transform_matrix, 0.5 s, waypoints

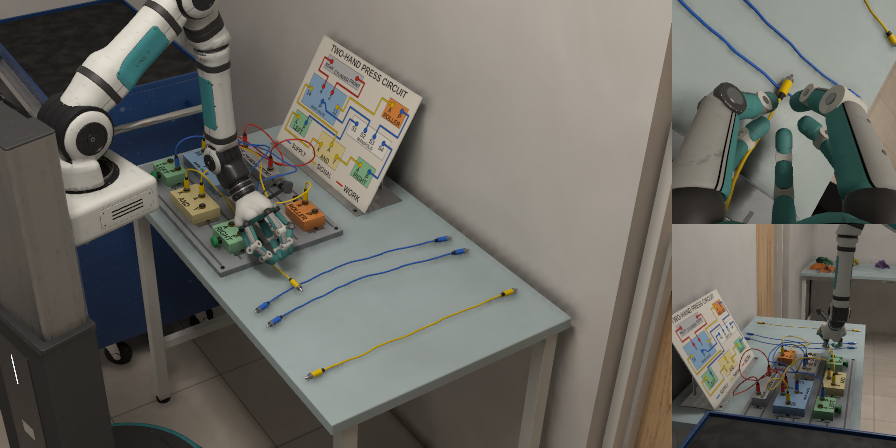R 410 -182 64, 1 -71 -71, -95 20 -22, 28, tips 0 -22 146, 21 -7 147, 13 18 146, -13 17 147, -22 -7 147. Base. Camera -770 -1561 1346, 58 59 -55, 71 -70 0
matrix: -0.298 -0.955 0.009 0.410 -0.677 0.205 -0.707 -0.182 0.673 -0.216 -0.707 0.064; gripper: 0.028; thumb: 0.000 -0.022 0.146; index: 0.021 -0.007 0.147; middle: 0.013 0.018 0.146; ring: -0.013 0.017 0.147; little: -0.022 -0.007 0.147
base: 0.000 0.000 0.000

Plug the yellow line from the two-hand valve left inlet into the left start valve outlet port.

matrix: -0.283 -0.959 0.028 0.407 -0.687 0.183 -0.703 -0.216 0.669 -0.218 -0.711 0.033; thumb: 0.000 -0.022 0.147; index: 0.022 -0.007 0.147; ring: -0.013 0.018 0.147; little: -0.022 -0.007 0.146
